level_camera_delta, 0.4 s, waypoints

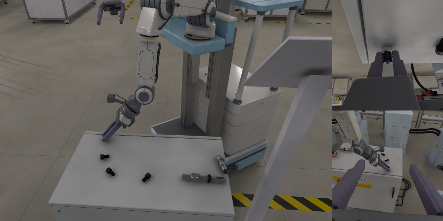R -230 276 1024, 3 35 -94, -100 4 -1, 80. L -235 621 707, -66 74 -9, 14 0 -99, 16. Camera 642, 0 58 82, 100 0 0

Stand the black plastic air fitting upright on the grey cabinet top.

R500500500 L500503500500500500484
